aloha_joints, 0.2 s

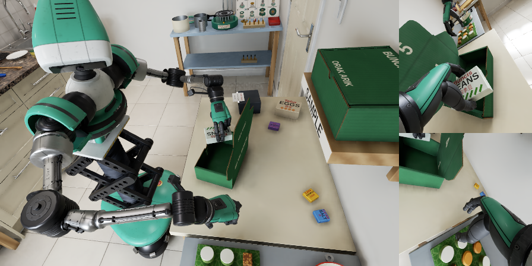R joints 84 63 -70 79 100 -62 -32, 608 -334 128, -1 0 -100, 74 68 -1, 62, tips 15 8 125, 23 85 125, 6 85 125, -10 40 66, -21 39 59. L joints 61 33 -44 96 76 -73 -26, 543 45 115, 3 -9 -100, -33 94 -9, 70, tips 15 -4 124, 23 -88 125, 6 -88 125, -10 -42 56, -22 -42 51. Torso joints 191. Base. Camera 681 -636 784, -23 69 -69, 97 20 -11
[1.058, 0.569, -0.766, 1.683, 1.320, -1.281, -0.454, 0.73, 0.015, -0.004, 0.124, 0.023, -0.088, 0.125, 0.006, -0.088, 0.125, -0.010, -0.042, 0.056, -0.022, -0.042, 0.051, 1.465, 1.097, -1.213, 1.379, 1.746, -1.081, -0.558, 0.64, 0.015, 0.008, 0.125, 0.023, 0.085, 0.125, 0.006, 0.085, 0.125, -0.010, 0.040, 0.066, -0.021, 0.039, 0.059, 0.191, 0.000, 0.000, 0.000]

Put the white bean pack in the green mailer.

[1.170, 0.375, -0.825, 1.438, 1.413, -1.357, -0.727, 0.57, 0.015, -0.020, 0.124, 0.023, -0.081, 0.125, 0.006, -0.081, 0.124, -0.010, -0.042, 0.056, -0.022, -0.041, 0.051, 1.464, 1.097, -1.213, 1.379, 1.748, -1.081, -0.560, 0.65, 0.015, 0.008, 0.124, 0.023, 0.085, 0.126, 0.006, 0.086, 0.125, -0.010, 0.040, 0.066, -0.021, 0.038, 0.058, 0.191, 0.000, 0.000, 0.000]
